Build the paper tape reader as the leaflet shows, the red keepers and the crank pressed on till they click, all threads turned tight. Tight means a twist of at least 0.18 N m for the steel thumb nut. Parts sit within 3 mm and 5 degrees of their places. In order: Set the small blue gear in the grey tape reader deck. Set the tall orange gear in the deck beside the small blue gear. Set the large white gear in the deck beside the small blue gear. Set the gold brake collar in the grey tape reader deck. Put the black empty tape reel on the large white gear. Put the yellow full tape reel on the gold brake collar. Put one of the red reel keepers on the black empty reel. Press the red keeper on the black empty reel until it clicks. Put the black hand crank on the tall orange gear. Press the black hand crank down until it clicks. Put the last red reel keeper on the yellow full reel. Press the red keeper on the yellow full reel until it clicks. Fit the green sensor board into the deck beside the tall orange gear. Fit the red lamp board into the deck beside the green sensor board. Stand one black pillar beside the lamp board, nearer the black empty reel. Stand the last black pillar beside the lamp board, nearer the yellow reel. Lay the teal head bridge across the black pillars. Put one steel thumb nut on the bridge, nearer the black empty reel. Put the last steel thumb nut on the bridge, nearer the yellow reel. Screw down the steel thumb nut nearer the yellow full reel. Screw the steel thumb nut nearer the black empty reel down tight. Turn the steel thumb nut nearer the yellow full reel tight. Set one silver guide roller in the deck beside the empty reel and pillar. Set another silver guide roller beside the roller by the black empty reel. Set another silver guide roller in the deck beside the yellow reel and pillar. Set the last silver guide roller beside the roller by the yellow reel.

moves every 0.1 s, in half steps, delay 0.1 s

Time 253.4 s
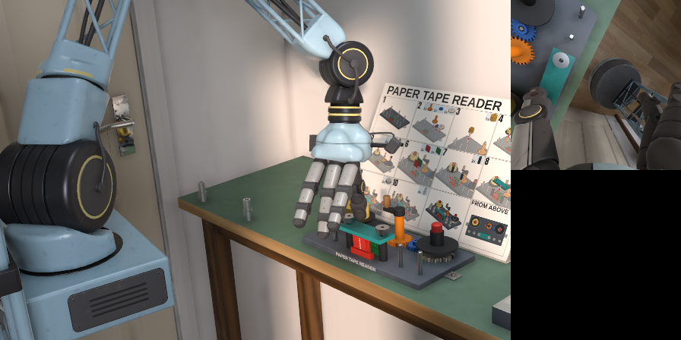C518 R528625546489597478456475414152t500402673i530624657m500591678r470624657e452478560

R464502503t500510504
R465500523
R470500535t500499500
R482500542t500496498
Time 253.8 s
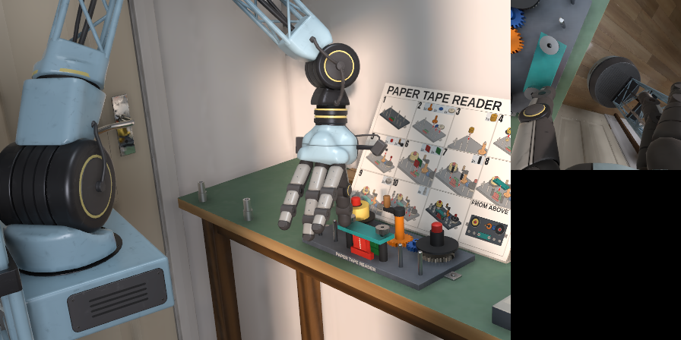C518 R522625548488597477456474414152t500415679i530624657m500591678r470624657e448476558

R492500543t500492497
R508500541t500489495
R520500530t500488495
R528500514t500489495
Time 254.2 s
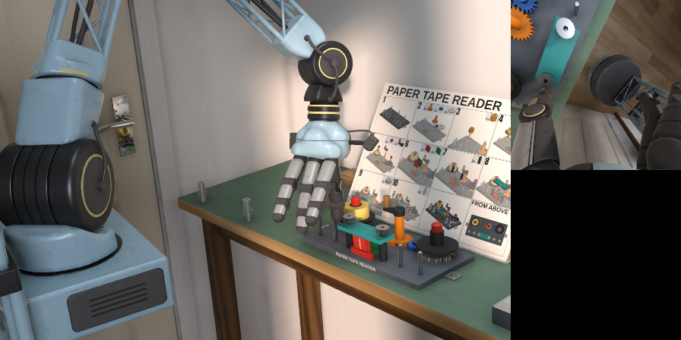C518 R521625556488596476457474414152t500412678i530624657m500590678r470624657e446477561

R532500498
R530500480t500499500
R527500468t500503501
R518498458t500504502
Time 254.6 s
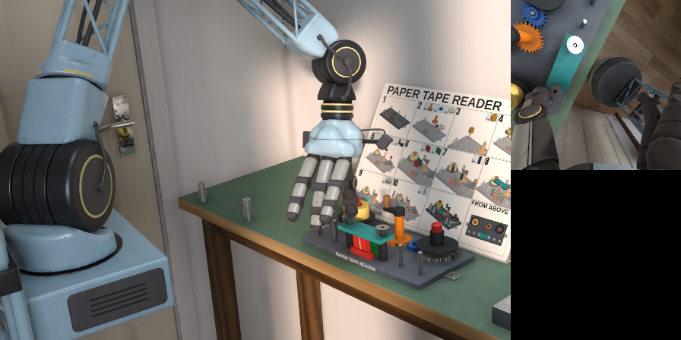C518 R527625554488597477457474414152t500402674i530624657m500590678r470624657e450479563

R507498455t500507503
R492500459t500509504
R478502469t500510505
R467502486t500510505
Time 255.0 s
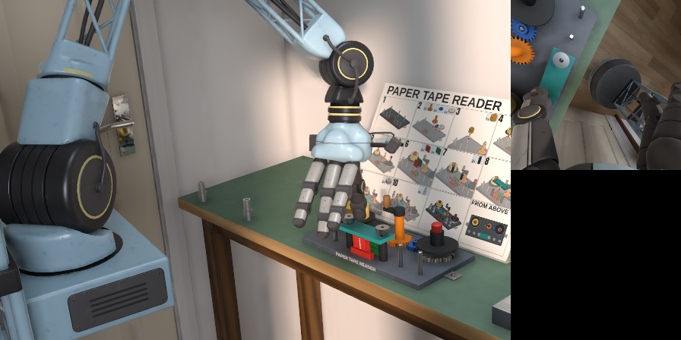C518 R528625547489597478456475414152t500403674i530624657m500590678r470624657e452478560

R464502503t500508504
R462502522t500506503
R466502537t500502501
R470500543t500499499
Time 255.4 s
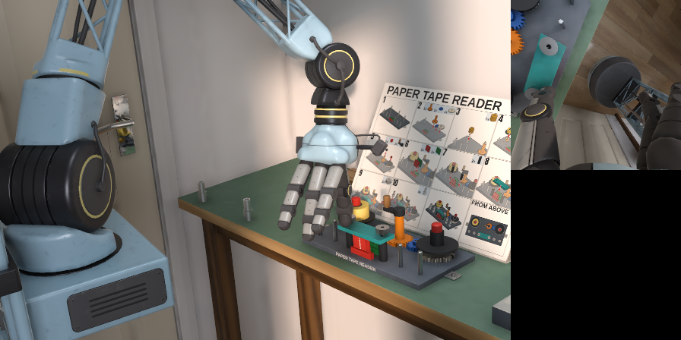C518 R522625548489597477455475414152t500415679i530624657m500591678r470624657e448476558

R474498544t500495497
R483496531t500491496
R493498512
Rt500495498
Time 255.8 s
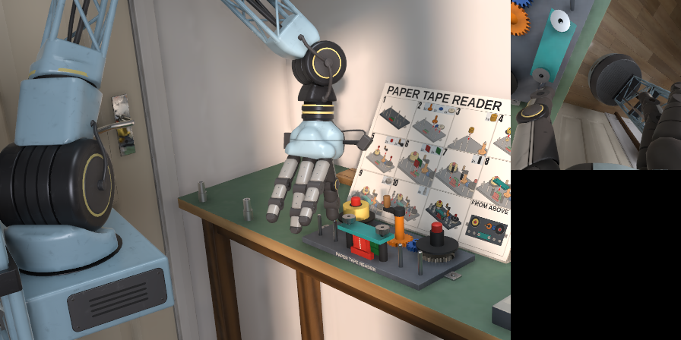C518 R517625555488597477457474414152t500411677i530624657m500590678r470624657e444476560

hold
R502500501
R518502508
R535504516
R542504512
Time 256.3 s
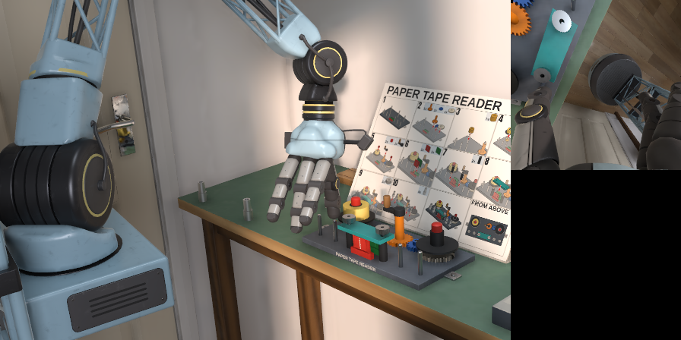C518 R519625555488597477457474414152t500408676i530624657m500591678r470624657e445476561

R536500497
R530498478
R527500466
R520500456
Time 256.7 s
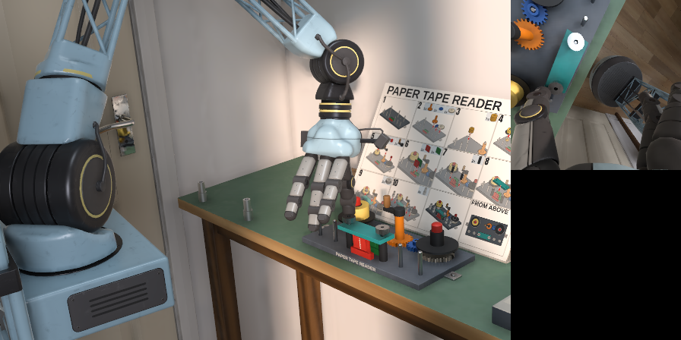C518 R526625555488597477457474413152t500405675i530624657m500590678r470624657e449479563

R507500453t500505503
R492500459t500508504
R478502469t500510505
R469502485t500511505
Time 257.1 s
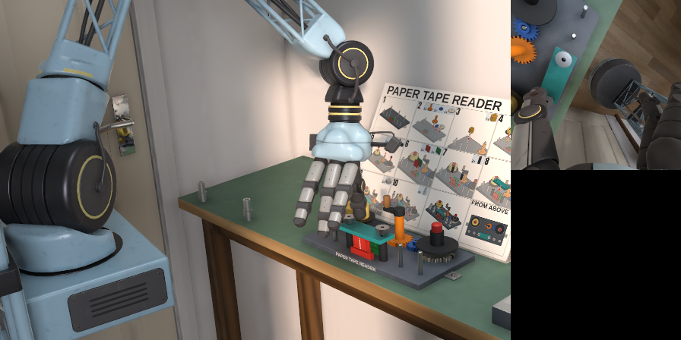C518 R529625548489597478456475414152t500401673i530624657m500590678r470624657e452478560

R464502503t500509504
R462502522t500507503
R466502535
R480502542t500499499
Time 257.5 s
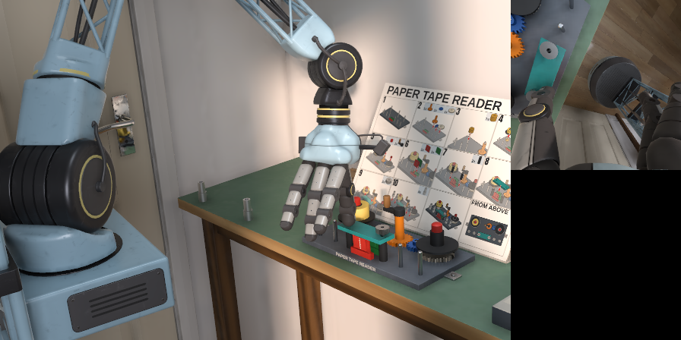C518 R523625547489597478455475414152t500413679i530624657m500590678r470624657e448476558

R493502545t500495498
R506500542t500490496
R518500531t500488495
R528500514t500488495
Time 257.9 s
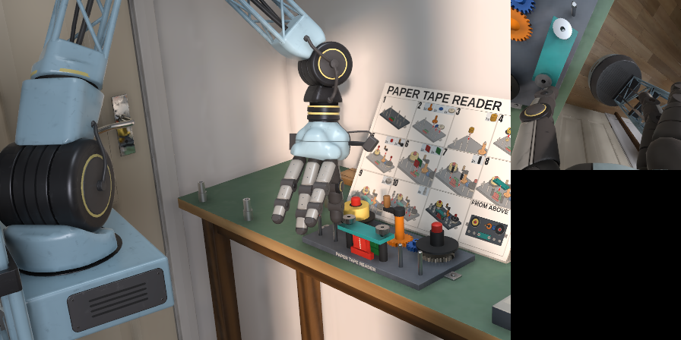C518 R520625555488596476457474414151t500417680i530624657m500590678r470624657e446477561

R532500498t500490496
R532500480t500493497
R527500466t500498499
R518500458t500502501
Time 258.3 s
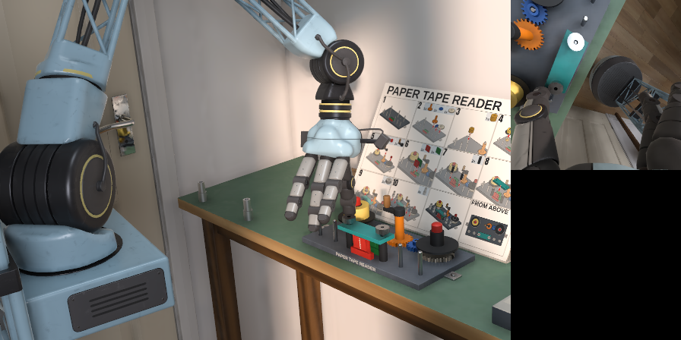C518 R526625555488597477457474414152t500403674i530624657m500590678r470624657e450479563

R506500457t500505502
R492500461t500507504
R480500470t500509505
R469502485t500510505
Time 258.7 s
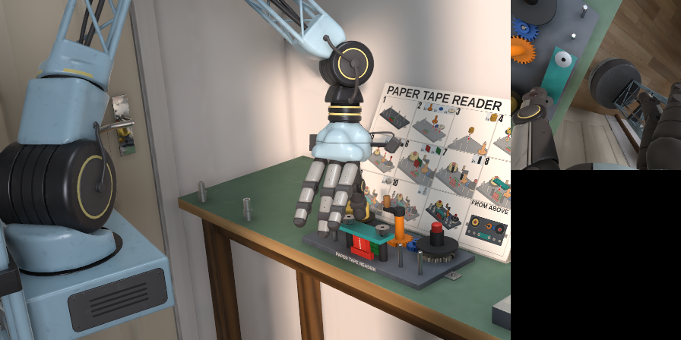C518 R529625547488597478456475414152t500401673i530624657m500590678r470624657e452478560

R464502503t500510504
R460502522t500509503
R464502538
R478502545t500500499
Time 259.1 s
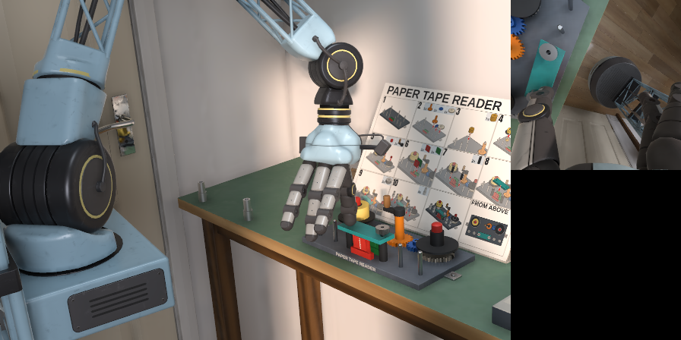C518 R523625546489597478454475414152t500412678i530624657m500590678r470624657e448476558

R491502546t500495498
R504502542t500490497
R519502532t500488496
R530500513t500489496
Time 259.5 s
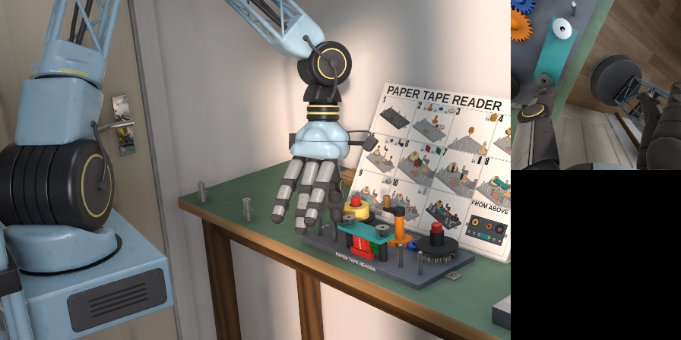C518 R520625555488597477457474414152t500416679i530624657m500590678r470624657e446477561

R532500498t500492497
R530500480t500497499
R527500466
R518500458t500503501
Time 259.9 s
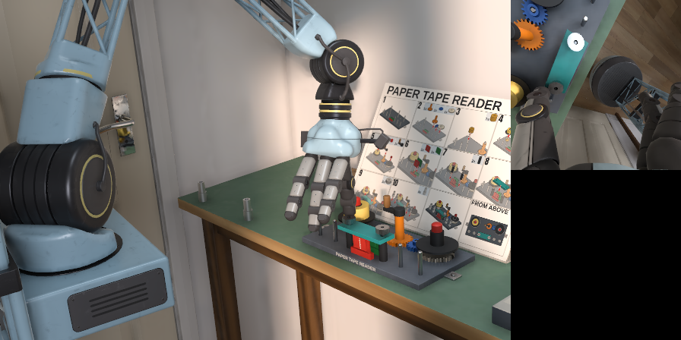C518 R526625555488597477457474414152t500404675i530624657m500590678r470624657e449479563

R505500455t500506502
R492500461t500508504
R480502470t500510505
R470502487t500509504
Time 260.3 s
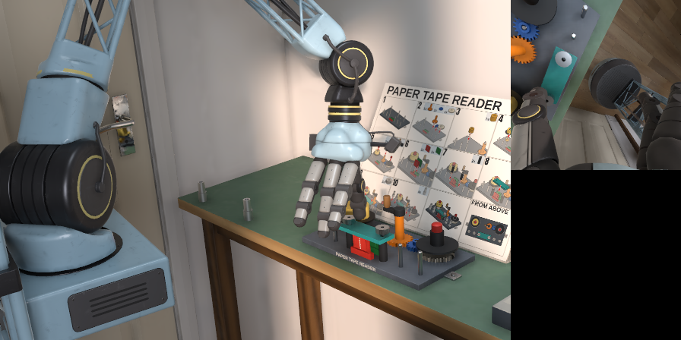C518 R529625547489597478457475413152t500402673i530624657m500590678r470624657e452478560

R461502502t500508503
R449500517
R440500525
R461498518t500498499
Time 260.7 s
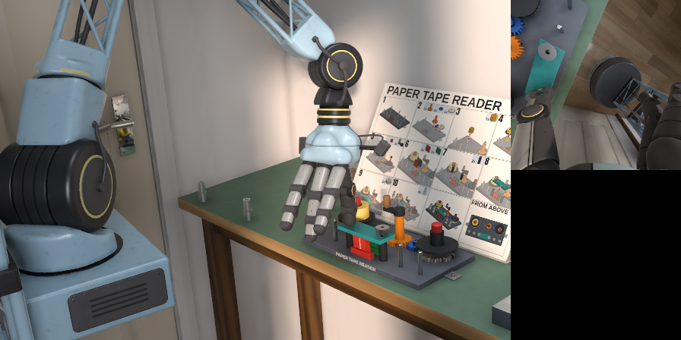C518 R522625546489597478455475415152t500411677i530624657m500590678r470624657e448475558

R485498506t500496499
hold
Rt500497499
hold
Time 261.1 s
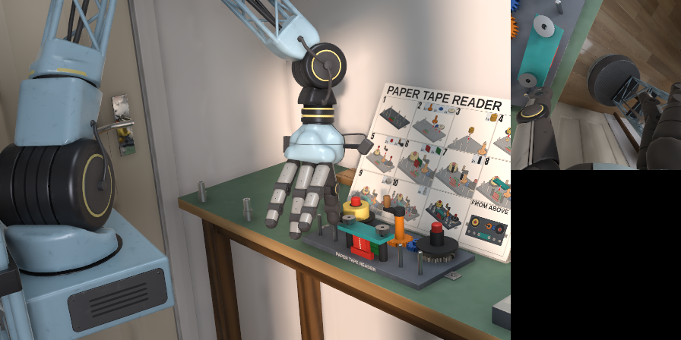C518 R517625549488597477457474414152t500408676i530624657m500590678r470624657e444474558

hold
R505486486500492500500
R512472472500484500500
R530478457500474500500
R551494448500468500500
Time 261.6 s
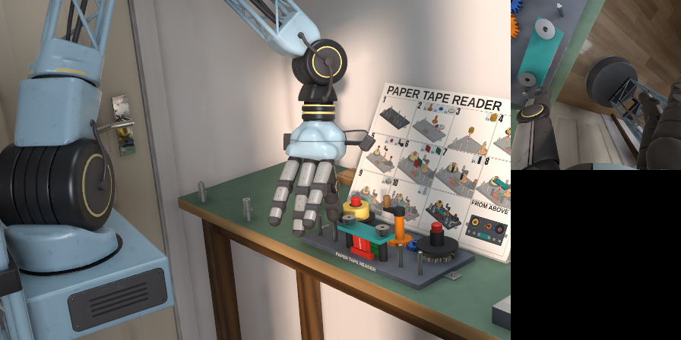C518 R518622546490597476462474411152t500407676i530624657m500590678r470624657e444472555

R565506448498468500500
R568508450500472500500
R561512462
R549516473500494498500
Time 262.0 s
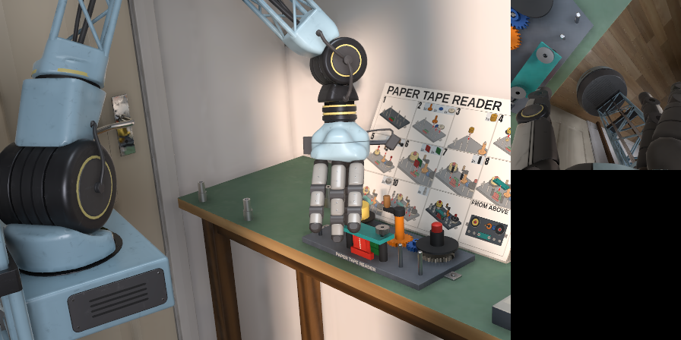C518 R530622536494597475482474405152t500407676i530624657m500590678r470624657e452473552

R526512487
hold
hold
R500500500
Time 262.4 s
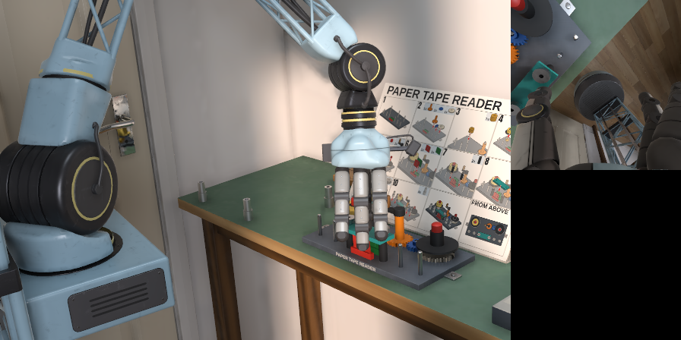C518 R536624532495597474484474405152t500407676i530624657m500590678r470624657e457475553

hold
hold
R514502513
R529506526
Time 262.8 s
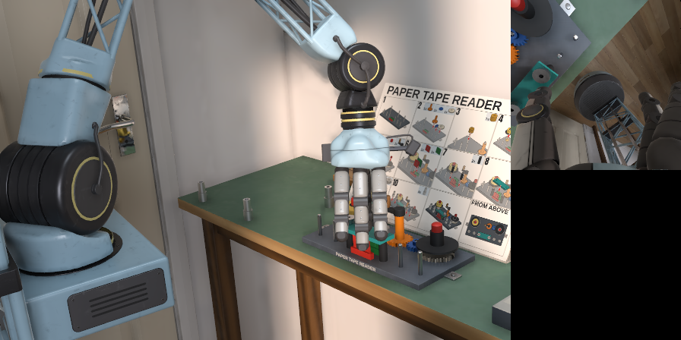C518 R536624532496597474484474405152t500407676i530624657m500590678r470624657e457475553

R537506524
R537502509
R534500489
R535500475502502500500
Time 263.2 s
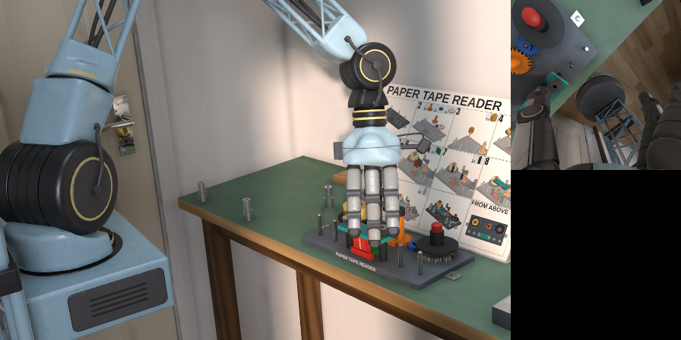C518 R543625536495596474484474405152t500406675i530624657m500590678r470624657e461479556

R530500464t500503501
R520498456t500506503
R504500458t500508504
R489500464t500509504
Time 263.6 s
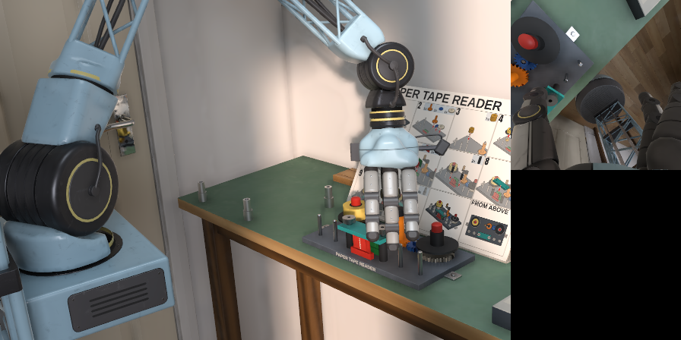C518 R549625531495597475484475405152t500401673i530624657m500590678r470624657e466480554

R474500478t500509504
R465500492
R461500510
R461500524
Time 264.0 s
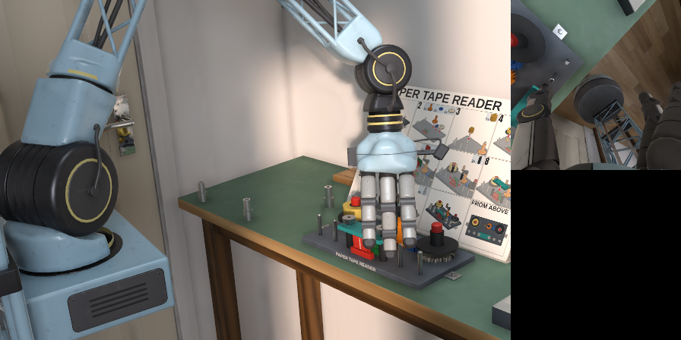C518 R545625526496597475482475405152t500411678i530624657m500590678r470624657e465478552

R468500535t500497499
R477500541t500494498
R494502543t500489496
R511502536t500487495
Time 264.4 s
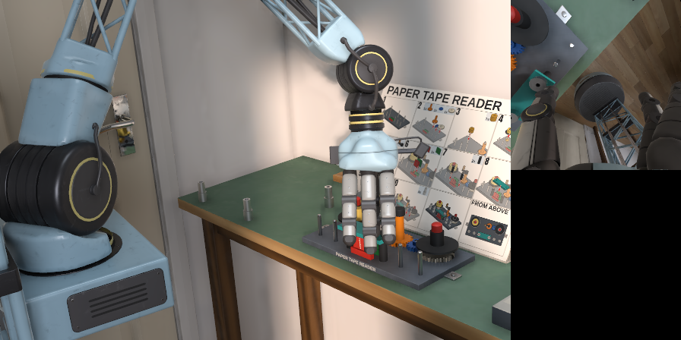C518 R539625531495597475483474405149t500418680i530624657m500590678r470624657e459476553

R524500523t500487494
R533498508t500490495
R536498489
R535500477t500501500
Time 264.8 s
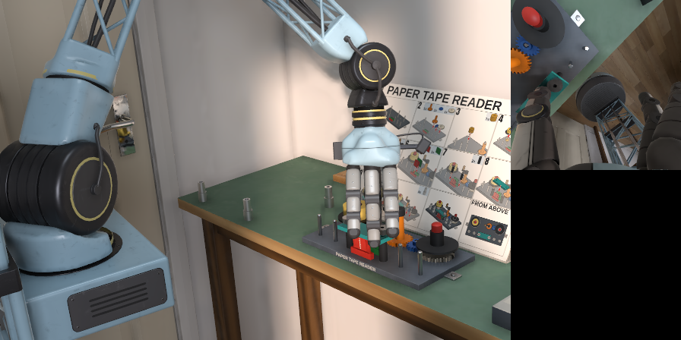C518 R543625536495597475484474405152t500405675i530624657m500590678r470624657e461479556

R529500466t500504502
R519500460t500506503
R504500460t500508504
R489500464t500509504
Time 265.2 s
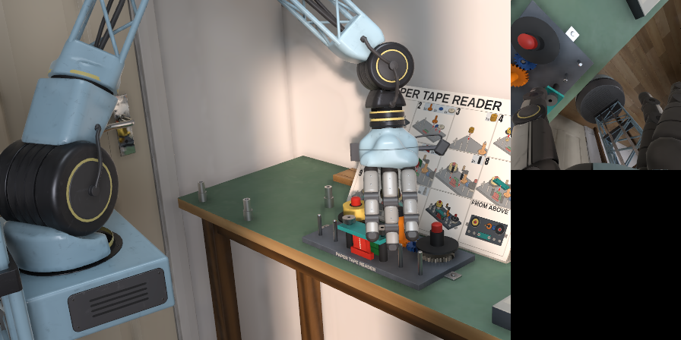C518 R549625531495597475484475405152t500401673i530624657m500590678r470624657e466480554

R474500478t500509504
R465500492t500507503
R461502510
R461502524
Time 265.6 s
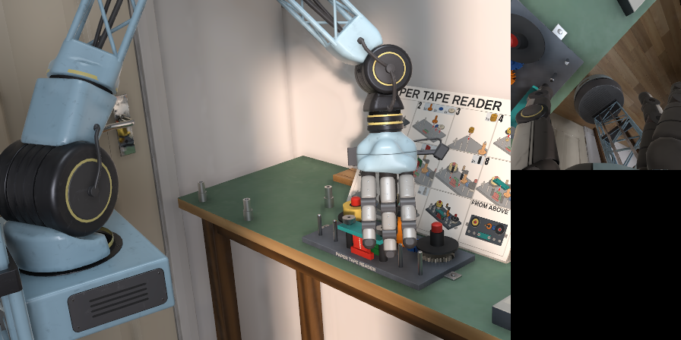C518 R545625526496597476482475405152t500411677i530624657m500590678r470624657e465478552

R468500537t500498500
R478500543t500495498
R493500545t500490496
R509500537t500487495
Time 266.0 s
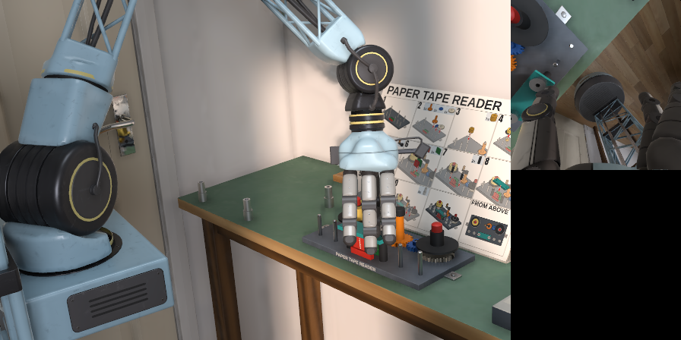C518 R539625531495597475483474405149t500419681i530624657m500590678r470624657e459477554

R524500523t500486494
R535500508t500489495
R539500490t500493496
R535500477t500498499
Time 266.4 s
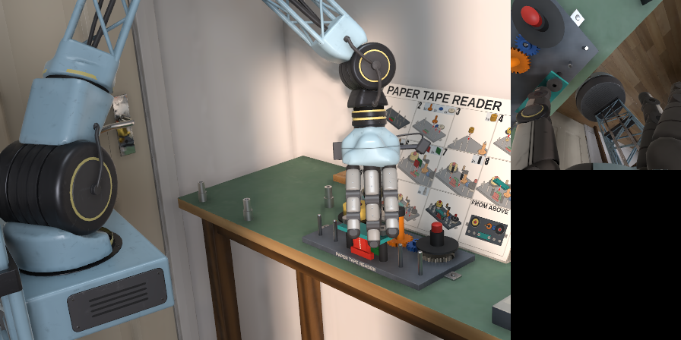C518 R543625536495597475484474405152t500405675i530624657m500590678r470624657e461479556

R529498466t500502501
R519500460t500505503
R505500462t500508504
R489500466t500509504
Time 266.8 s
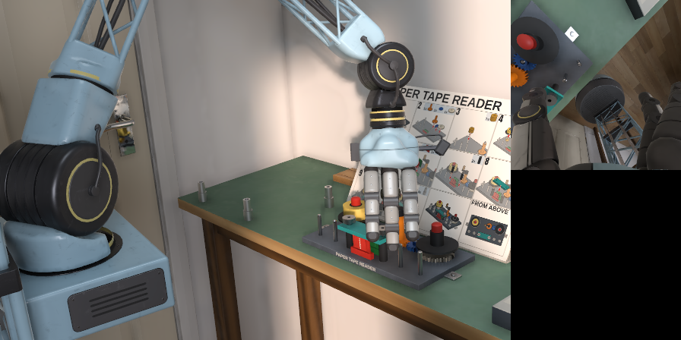C518 R549625531495597475484475405152t500400672i530624657m500590678r470624657e466480554

R474500480t500509504
R466500494t500508503
R459502510t500505502
R457502525
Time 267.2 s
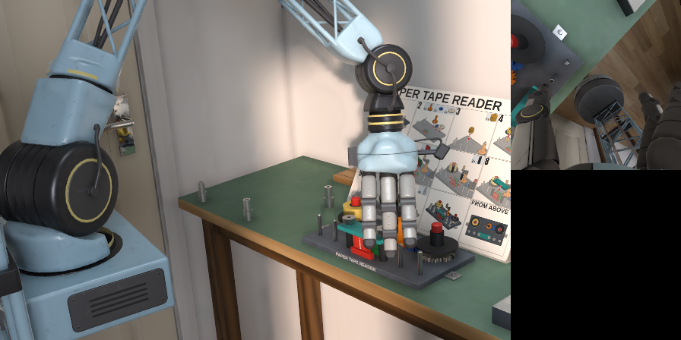C518 R546625526496597476482475405152t500410677i530624657m500590678r470624657e465478552

R457500534t500498500
R462496536t500495498
R474496527t500491497
hold
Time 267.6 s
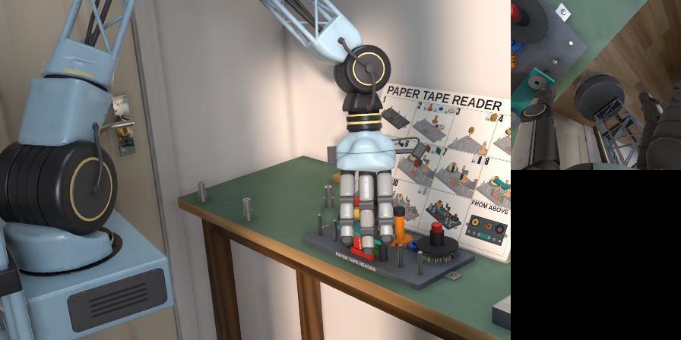C518 R538625531496597475483475405152t500413678i530624657m500590678r470624657e458476553

hold
Rt500499499
R502500501
R514502515
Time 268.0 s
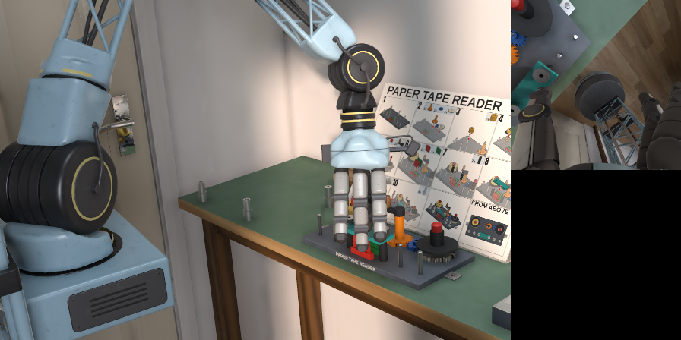C518 R536625532496597475484475405152t500408676i530624657m500590678r470624657e457475553

R529504526
R534504522
R537502507
R536500489
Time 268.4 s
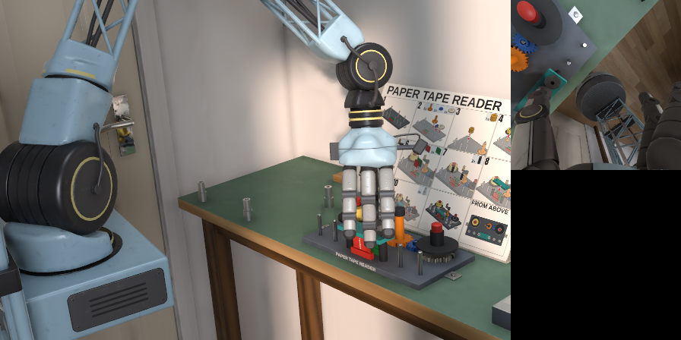C518 R541625536495597475484474405152t500408676i530624657m500590678r470624657e460478556

R537500474
R530500464
R520500456t500505503
R504500458t500507504
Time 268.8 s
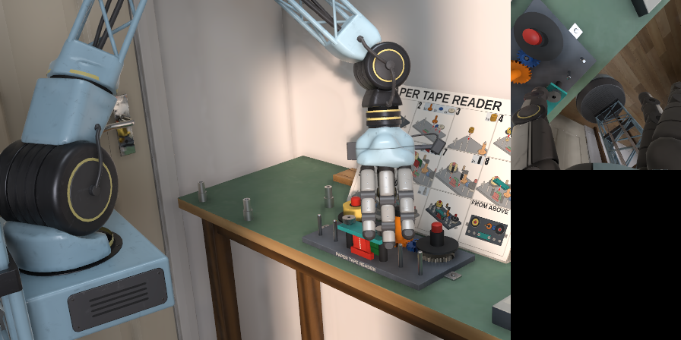C518 R548625533495597476484475404152t500402673i530624657m500590678r470624657e465480555

R489500464t500508504
R474500478t500508504e491488488
R465500492e482486492
R461502510e475488500
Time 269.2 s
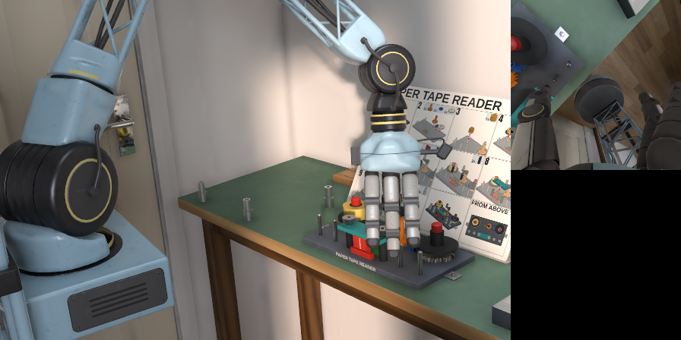C518 R547625526496597476483475405152t500408677i530624657m500590678r470624657e466478552

R461502524e470492505
R468500537t500498499e473496509
R478500543t500494497e479500514
R494500543t500489495e489504515
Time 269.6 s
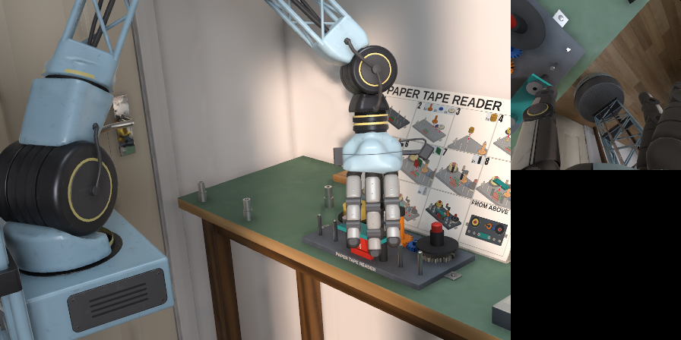C518 R540625529496597475482475405149t500418681i530624657m500590678r470624657e461476552

R509500537t500486494e500508515
R524500523t500486494e511510512
R533500508t500489495e520512507
R536500489t500495497e527512499
